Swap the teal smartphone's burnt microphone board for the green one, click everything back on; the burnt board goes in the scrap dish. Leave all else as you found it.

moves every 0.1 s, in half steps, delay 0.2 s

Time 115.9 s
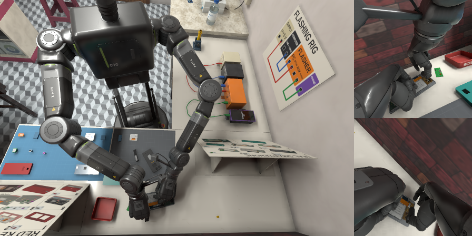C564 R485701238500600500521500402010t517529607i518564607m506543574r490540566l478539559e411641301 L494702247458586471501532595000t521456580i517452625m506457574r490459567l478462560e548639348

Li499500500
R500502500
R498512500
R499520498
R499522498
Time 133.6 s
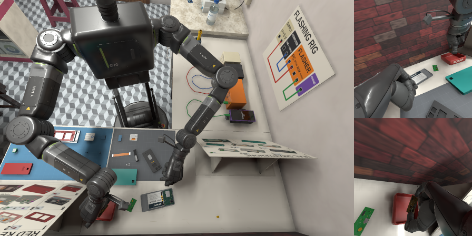C564 R442693235500600500444500417029t516517607i516578608m507544564r490542558l478542552e388639299 L501693265459587473501530595000t521456580i518452624m506457574r490459567l478462560e564634362

R497530503
R499528504
R498524501
R498518501
R500510502
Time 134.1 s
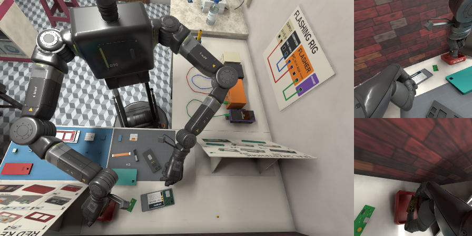C564 R441700235500600500444500417029t516517607i516578608m507544564r490542558l478542552e388642300 L501693265459587473501530595000t521456580i518452624m506457574r490459567l478462560e564634362

R500502502
R500498502
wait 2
Rt499502499i500497499
Rt500501500i500499500
Rt500499500i500501500
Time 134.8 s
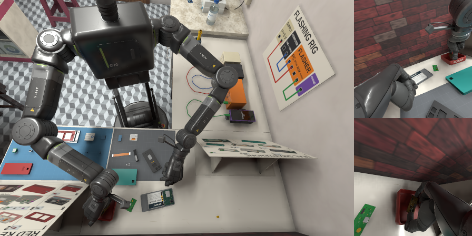C564 R441701235500600500444500417029t516517607i516578608m507544564r490542558l478542552e389643300 L501693265459587473501530595000t521456580i518452624m506457574r490459567l478462560e564634362

Rt500498500i500502502
Rt500497502i500503504
Rt499496504i499503505m500499504r500499502l500498502
Ri499502503m500500506r500498503l500499502
Rt499497503m500500506r500498503
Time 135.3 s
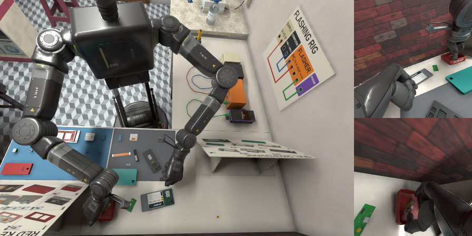C564 R441701235500600500444500417033t516515609i516581612m507544565r490541558l478541553e389643300 L501693265459587473501530595000t521456580i518452624m506457574r490459567l478462560e564634362

Rt499497502m500500504r500500502l500500502
Rt499496502r500500502
hold
Rr500500502l501500502
Rt500497501i500502501
